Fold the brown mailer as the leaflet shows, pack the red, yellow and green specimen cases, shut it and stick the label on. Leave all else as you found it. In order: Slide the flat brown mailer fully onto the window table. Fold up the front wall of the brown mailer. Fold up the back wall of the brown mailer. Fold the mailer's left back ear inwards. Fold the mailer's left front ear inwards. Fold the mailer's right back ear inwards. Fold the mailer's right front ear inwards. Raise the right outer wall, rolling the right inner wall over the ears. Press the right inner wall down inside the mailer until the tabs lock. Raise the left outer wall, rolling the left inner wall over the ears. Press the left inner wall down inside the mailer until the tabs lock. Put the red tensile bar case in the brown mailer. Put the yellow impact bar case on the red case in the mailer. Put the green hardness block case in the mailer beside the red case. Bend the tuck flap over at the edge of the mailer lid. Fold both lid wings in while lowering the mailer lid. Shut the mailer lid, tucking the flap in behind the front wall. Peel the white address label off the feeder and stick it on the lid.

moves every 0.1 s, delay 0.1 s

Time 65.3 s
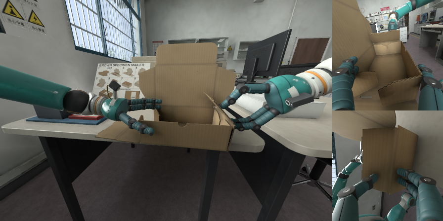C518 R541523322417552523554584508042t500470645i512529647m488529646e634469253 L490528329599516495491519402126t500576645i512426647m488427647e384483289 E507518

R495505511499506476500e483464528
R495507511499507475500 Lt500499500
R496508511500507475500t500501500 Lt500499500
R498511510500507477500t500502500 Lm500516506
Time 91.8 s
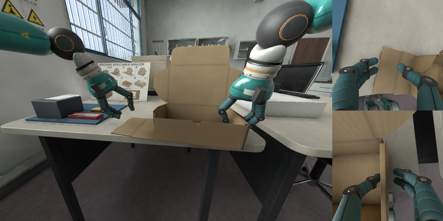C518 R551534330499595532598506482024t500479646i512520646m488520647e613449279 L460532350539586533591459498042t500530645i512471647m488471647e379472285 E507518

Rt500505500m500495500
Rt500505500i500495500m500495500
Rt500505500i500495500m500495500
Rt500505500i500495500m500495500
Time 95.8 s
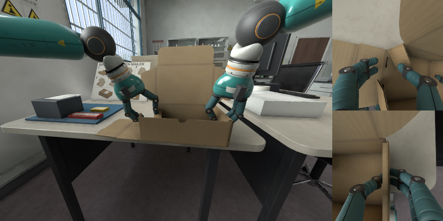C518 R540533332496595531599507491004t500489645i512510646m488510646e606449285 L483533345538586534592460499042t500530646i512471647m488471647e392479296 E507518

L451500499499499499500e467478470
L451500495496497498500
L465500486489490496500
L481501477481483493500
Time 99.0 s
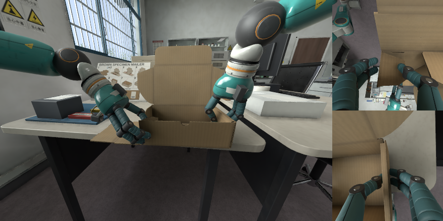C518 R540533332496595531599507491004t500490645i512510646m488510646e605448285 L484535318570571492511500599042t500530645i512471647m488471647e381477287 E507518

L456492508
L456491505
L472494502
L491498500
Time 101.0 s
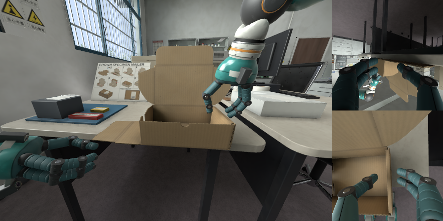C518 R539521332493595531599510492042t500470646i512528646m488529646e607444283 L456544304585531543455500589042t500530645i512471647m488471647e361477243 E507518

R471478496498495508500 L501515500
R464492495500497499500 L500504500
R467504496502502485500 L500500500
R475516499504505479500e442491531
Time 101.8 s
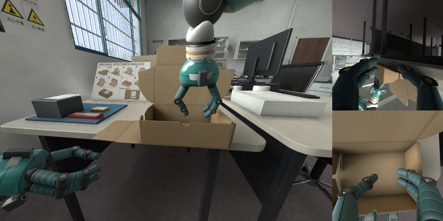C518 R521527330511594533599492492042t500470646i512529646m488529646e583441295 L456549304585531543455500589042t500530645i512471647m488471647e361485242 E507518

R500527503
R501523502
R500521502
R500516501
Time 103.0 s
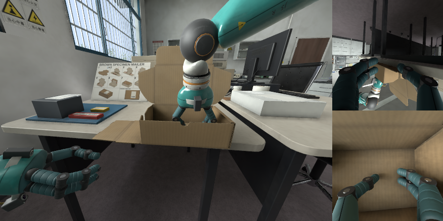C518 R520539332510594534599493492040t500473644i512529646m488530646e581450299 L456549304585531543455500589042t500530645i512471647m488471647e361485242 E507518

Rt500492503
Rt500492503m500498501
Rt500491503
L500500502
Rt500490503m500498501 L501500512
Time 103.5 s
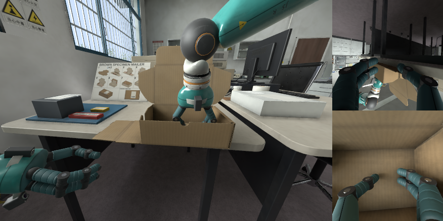C518 R521538332509594534599493492040t500472645i512529646m488529646e581450298 L456549304585531543455500589042t500530645i512471647m488471647e361485243 E507518

Rm500499501 L503500523
Rt500490503 L503501529
Rt500489503m500499501 L503499528
L502488519502501501500
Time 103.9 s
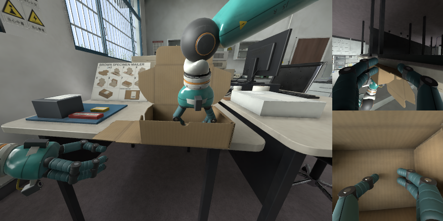C518 R521538332509594534599493492040t500472645i512529646m488529647e581450298 L457549312585531543455500589042t500530645i512471647m488471647e363486249 E507518

L501475510506502502500
Rt500488503 L502471507513505504500
L504475509519508506500
Rt500488502 L505480510523511507500t500501501
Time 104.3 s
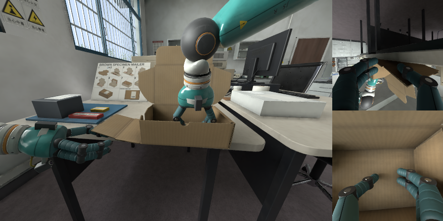C518 R521538332509594534599493492040t500472646i512529646m488528647e581450298 L458540318586529543459489590041t500530645i512471647m488471647e363481252 E507518

Rt500487502m500500501 L505484510525513508500e502493510
L505489510526514509500e503494512
Rt500487502m500501500 L505491510525514510500
Rt500487502 L505492509525515509500t500502500
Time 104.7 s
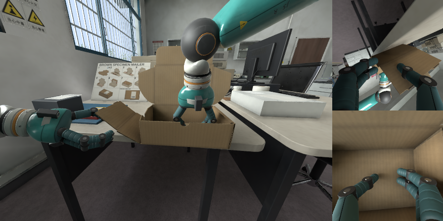C518 R521539332509594534599493492040t500471645i512529646m488528647e581450298 L460533321590525536479451585041t500529646i512471647m488471647e363479255 E507518

L505493508524516508500
L507493509524517508500
Rm500502500 L508493510524518507500
L509493510524518506500t500502500
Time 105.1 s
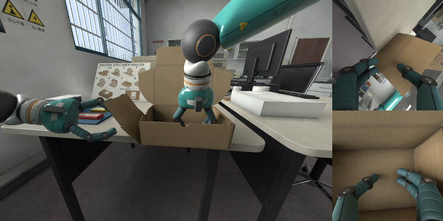C518 R521539332509594534599493492040t500471645i512529646m488528647e581451298 L462530323593526526503425566041t500530646i512471647m488471647e365479261 E507518

L511493510523517505500
Rm500502501 L517492509522516506500
L522492507522514507500
L525492505521513508500
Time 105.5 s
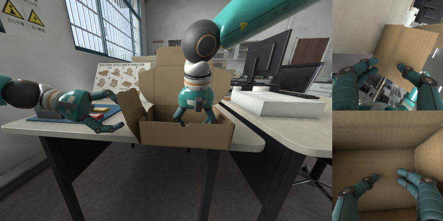C518 R521539332509594534599494492040t500471645i512529646m488529646e581451298 L467527327595529508526407526042t500530645i512471647m488471647e369482269 E507518

L526491504520512509500
L525492504519511510500
L524494504517509512500
L519497505512504517500
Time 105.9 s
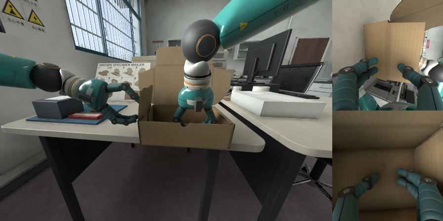C518 R521539332509594534599494492040t500471645i512529646m488528646e581451298 L477524329592539502539408494043t500531645i512471647m488471647e374480277 E507518

Rm500503501 L514501506508498522500
L510504507506495525500
L509506508506494525500t500501501
L508507508506494524500t500500501
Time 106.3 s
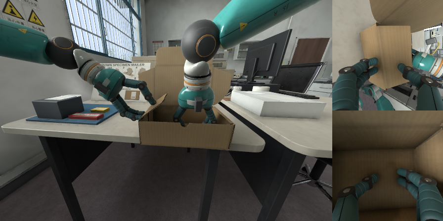C518 R521539332509594534599493492040t500471645i512529646m488528646e581451298 L484523331575566508565428477043t500531645i512471647m488471647e380468287 E507518

L507509508506493524500t500499501
L505511508505493523500
L504512507504493521500t500498500
L503513506504493520500t500497500e533496523
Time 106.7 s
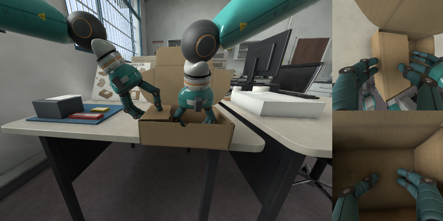C518 R521539332509594534599493492040t500471645i512529646m488528646e581451298 L487527334547586521588457479044t500532646i512471647m488471647e391462297 E507518

L502515506504493520500t500497499
L502518506503494520500
L501521506502494519500
Rm500504501 L500516504501496512500t500498500
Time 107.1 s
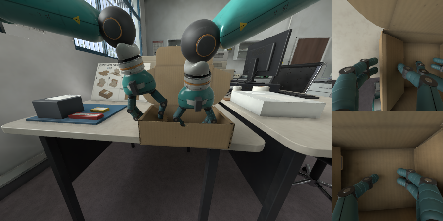C518 R521539332509594534599493492041t500471645i512529646m488528646e581451298 L487532336517594529598486487042t500530646i512471647m488471647e405461307 E507518

hold
Rm500504502
hold
hold
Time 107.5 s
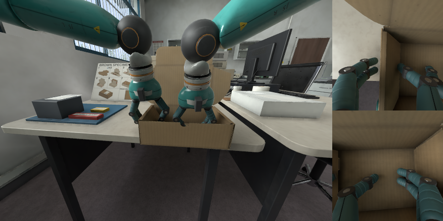C518 R521539332509594534599493492041t500471645i512529646m488528646e581451298 L487536337507595531599496490041t500530646i512471647m488471647e412462310 E507518

L498502502i500503500m500503500
Rm500505501 L497503502t500499500i500505500m500505500
L496502502m500505500
L496502502t500499500i500505500m500505500
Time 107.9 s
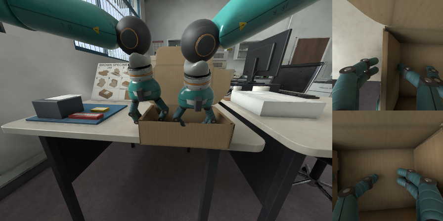C518 R521539332509594534599493492041t500471645i512529646m488528647e581451298 L486536337507595531599496490040t500530646i512473647m488473647e411462310 E507518

L497502503i500505500m500505500
L497501503i500505500m500505500
Rm500506501 L496500503499501495500i500505500m500505500
Rt500487502m500506502 L497499503499503490500t500498499i500505500m500505500
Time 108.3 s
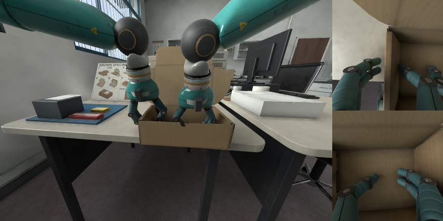C518 R521539332509594534599493492041t500471645i512529646m488528646e581451298 L485536337507595531599496490035t500531646i512479646m488479647e410462309 E507518

L497499502499504488500t500498499i500505500m500505500
L497499502499504488500t500498499i500505500m500505500
L497499502499504488500t500499500i500505500m500505500
L497499502499504488500i500505500m500505500
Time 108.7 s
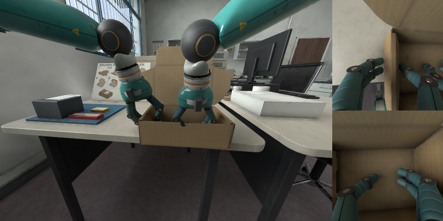C518 R521539332509594534599493492041t500471645i512529646m488528646e581451298 L484536338523593528597481485031t500533646i512484647m488485647e401463304 E507518

Rt500488503m500507502 L497499502498504488500t500499500i500505500m500505500
L498499503499503488500i500505500m500505500
L499499503500502492500t500498499i500502500m500503500
Lt500484496i500509496m500509496
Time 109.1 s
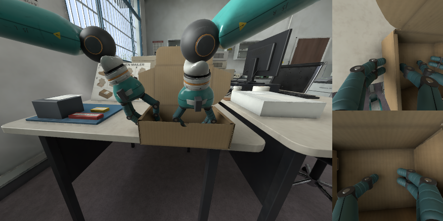C518 R521539332509594534599493492040t500471645i512529646m488529647e581451298 L484535338540588525591464480028t500534646i512489647m488489647e392465299 E507518

Lt500471490i500518491m500518490
Lt500462484i500525486m500526485
Lt500471487i500524486m500525486
Lt500470487i500526486m500526486
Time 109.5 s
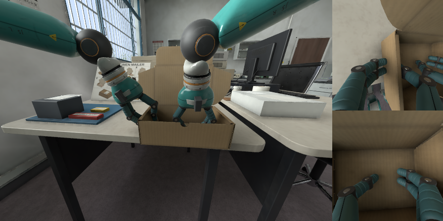C518 R521539332509594534599493492040t500472645i512529646m488529647e581451298 L483535338542587525590462480016t500525644i512492646m488492646e392465298 E507518

hold
Rt500487503m500507502
hold
L501498501
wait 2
L501496501e501496500
L501495501e499495499
Rt500486502 L501493501i500527485m500527485e497495498
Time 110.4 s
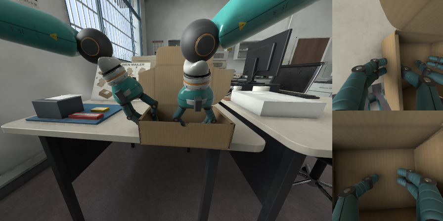C518 R521539332509594534599493491040t500472645i512529646m488529647e581451298 L483535338542587525591463480016t500525644i512492646m488492646e392464298 E507518

L501492500e497494498
Le497495498
Rm500506501
hold
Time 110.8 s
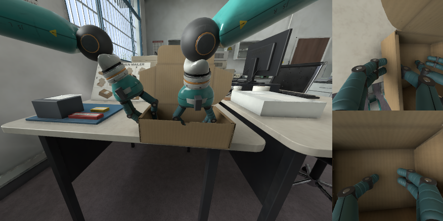C518 R521538332509594534599494491040t500472644i512529646m488530647e581450298 L484534338542587525591463480016t500525644i512492646m488492646e392463298 E507518

Rt500485503
L500495500
L500494500
L500492500
Rm500504501 L500491500
Rt500484504m500502500 L500491500t500470485i500525486m500526486
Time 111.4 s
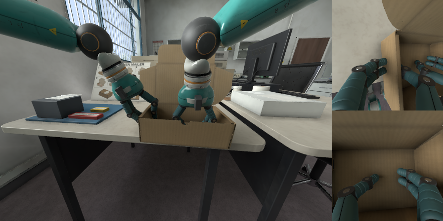C518 R520538332508594534599494492041t500472644i512529646m488532647e581450298 L484533338541588525591463480016t500525645i512492646m488492646e392462298 E507518

hold
Rt500496503i500498500m500496499
Rt500504500i500494499m500491498 Lt500472486i500527486m500528485
Rt500509498i500491498m500488497
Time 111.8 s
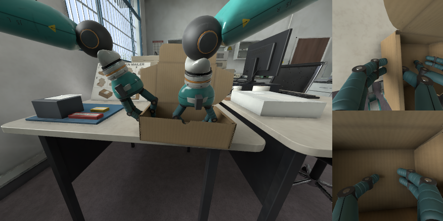C518 R520538332507594535600495492041t500473644i512529646m488533647e582450298 L484532338541588525591463480008t500517643i512493646m488493646e392462298 E507518

Rt500505500i500495499m500491498 L500496500500500499500
Rt500501501i500499500m500494499 L501501500500498505500
Rt500498502i500503501m500497500 L502506499500496511500
Rt500497502i500504501m500498501 L502509499501496514500
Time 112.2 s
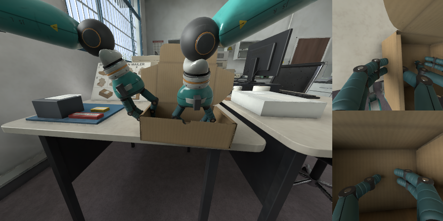C518 R520538332508594534599494492031t500477642i512522645m488528645e581450298 L484532338537589526592467481006t500517643i512494646m488494647e394462300 E507518

Rt500496502i500504501m500499501 L502510499501496514500
L501506499500497509500i500526485m500526485
Rt500496502m500501502
Ri500502500
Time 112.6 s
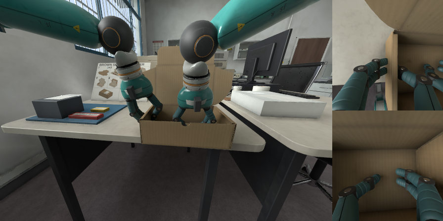C518 R521539333510593534599493492034t500476643i512526646m488527645e580451298 L484535338520593530598484486004t500516642i512494646m488494646e403462305 E507518

hold
R503508498t500495502
R503492498i500502500m500503501
R503472500t500493502i500503500m500505501e504480495 L500505500
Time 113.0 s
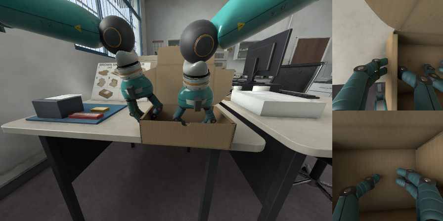C518 R521539332510594533599492491036t500474644i512528646m488526646e581450298 L484534338519594530598485486004t500516642i512495646m488494646e403462305 E507518

R500454506500502501500t500494500i500504500m500505500e504472492 L499505508
R499452509499504502500t500496500e506473491 L499506516t500479490i500524486m500524486
R500466511496511509500 L500506520499499501500t500485494i500519490m500520490
R500478513494518517500 L500507522t500481492i500521488m500522488
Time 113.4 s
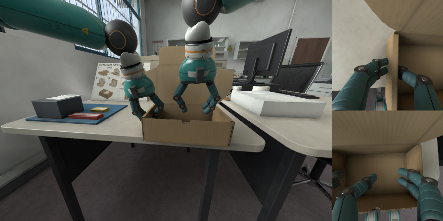C518 R521523334510594532599493489046t500468645i512531646m488531646e583441295 L485535342519594529598484486004t500516642i512495646m488495646e404462306 E507518

R501490512492521520500 L500507521t500478489i500524486m500524486
R501494511493521521500 L499507522t500476488m500525486
R500497510493520521500 L499508522
R500498510493520521500 L500508520i500524486m500524486
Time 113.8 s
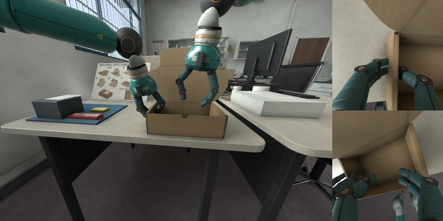C518 R521516339488597521587521456048t500467645i512532646m488532646e591443292 L486535352518594529598485487004t500517642i512496646m488496646e408463308 E507518

R500498510493521521500 L499508513
R500499510493521521500
R500499509493520521500
R500499509493520521500
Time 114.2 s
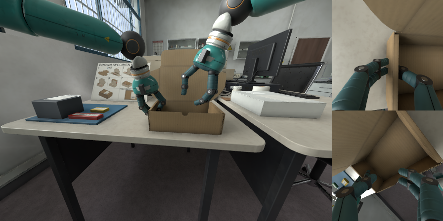C518 R520515343463591518559538429048t500467645i512532646m488532646e600450289 L487535357519594529598485487004t500517642i512496646m488496646e410464309 E507518

R500499509493520521500e516512491
R499500508493520521500e516511490
R499499508493520521500e515512490
R500499508493519520500
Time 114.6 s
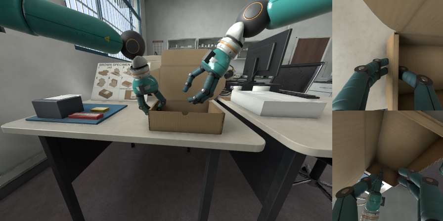C518 R519514347442578523521541411048t500467645i512532646m488532646e608455285 L487535357519594529598485487004t500517642i512496646m488496646e410464309 E507518

R500500505496511513500
hold
R499500501500500500500
hold
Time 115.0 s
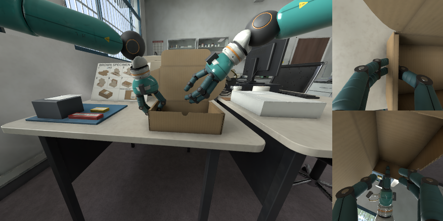C518 R519513349434570528502538408048t500467645i512532646m488532646e612459282 L487535357518594529598485487004t500517642i512496646m488496646e410464309 E507518

hold
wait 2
R488514506
R477528511500499500500
R476534511
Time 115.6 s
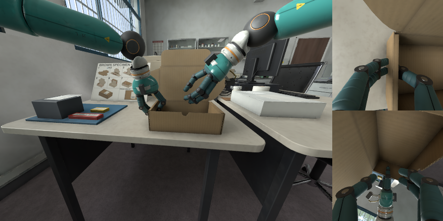C518 R517515350434570528502539408048t500467645i512532646m488532646e610460284 L487535357518594530598485487004t500517642i512496646m488496646e410464309 E507518

R479533509
R479528508
R478522507
R476515506
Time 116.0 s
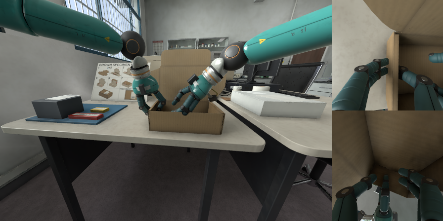C518 R507529353434570527503538408048t500467645i512532646m488532646e600468291 L487535357518594529598485487004t500517642i512496646m488496646e410464309 E507518

R476510505
R480508504
R487509503
R491509502
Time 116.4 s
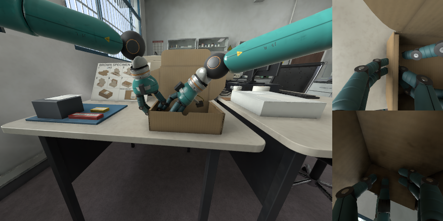C518 R497534355434570527503538408048t500467645i512532646m488532646e592472295 L487535357518594529598485487004t500517642i512496646m488496646e410464309 E507518

R492509501i500501501
R495509500
Ri500506502
Ri500508503
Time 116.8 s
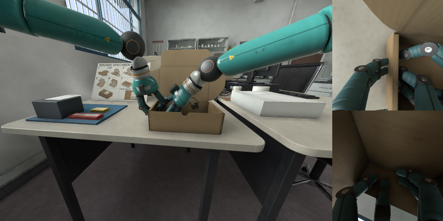C518 R493536356434570527502538408045t500467645i512526644m488532646e589473296 L487535357518594530598485487004t500517642i512496646m488496646e410464309 E507518

R499507501i500510503
Ri500511504 Lt500482492i500519490m500519490
Ri500512504 Lt500494498i500507497m500507497
Rt500499501i500513504 Lt500501500i500499500m500499500
Ri500514504 Lt500502500i500498500m500498500
Ri500515504 Lt500503500i500497500m500497500
Ri500516504 Lt500503500i500496500m500496500
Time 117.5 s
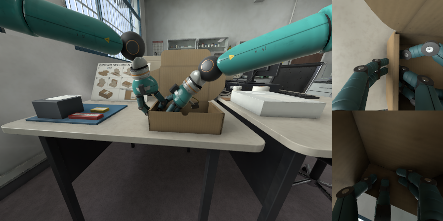C518 R493536356434570527502538408045t500468646i512527645m488532646e589472296 L486536357518594529598485487008t500519643i512495646m488494646e410464309 E507518

Ri500517503 Lt500508502i500485500m500485500
Rt500498500i500518503 Lt500508502
Lt500505502m500489500
Ri500519503 Lt500500501
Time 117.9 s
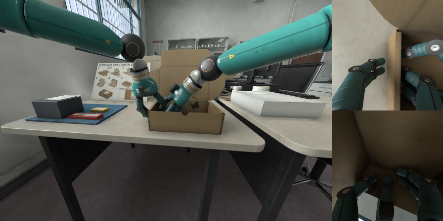C518 R493535356434570527502538408046t500467646i512528646m488532646e589472296 L486537357518594529598485487025t500526644i512484646m488484646e410465309 E507518

Ri500519503 Lt500496501
Ri500520503 Lt500494500
Ri500521503 Lt500496500
Lt500498500
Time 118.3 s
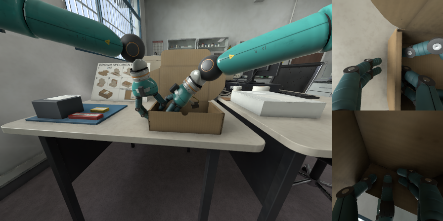C518 R494535356434570527502538408047t500467646i512529646m488532646e589472296 L486537357518594529598485487028t500524645i512479646m488479646e410465309 E507518

Ri500522503
Ri500523503
L500498501500500499500
Ri500524503 L503482501500502497500
L506464500499504494500
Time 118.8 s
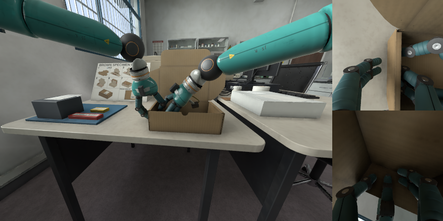C518 R494535356434570527502538408047t500467646i512530646m488532646e589472296 L486536357519594529598484487026t500522645i512479646m488479646e410465309 E507518

Ri500524502 L506455496496505488500e485482492
L506457492492506483500
Ri500523501 L509471493493506481500
L510489496495505482500
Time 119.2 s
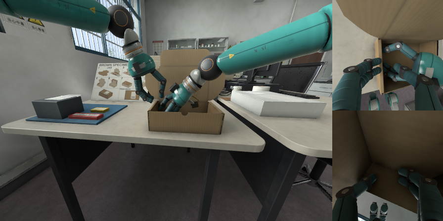C518 R493535356434570528502539408049t500466646i512531647m488532646e589472296 L490517354539590520591464481026t500522645i512479646m488479646e404459306 E507518

Rm500500501 L506498499497503489500
Ri500524501 L502501501499501496500
Rt500500499
Rt500501500
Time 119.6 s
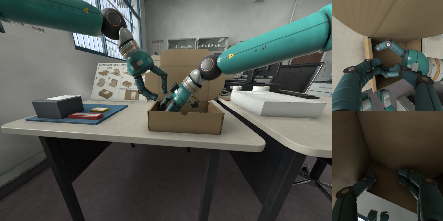C518 R493535357434570528502539408049t500466646i512532647m488532647e589472296 L493516353552584516585452479026t500522645i512479646m488479646e400462304 E507518

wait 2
Ri500524500 L499502500
L498503500
Rm500499500
hold
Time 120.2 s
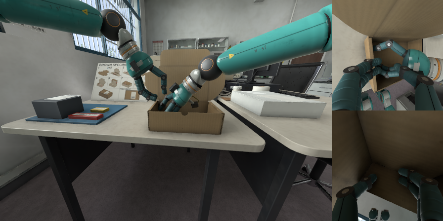C518 R493535357434570528502539408048t500467646i512532647m488532647e589472296 L492516353552584516585452479026t500522645i512479646m488479646e400462303 E507518

hold
Rm500499500 L500505500
L500510500500499500500
L500512500
R499511497 L500510501
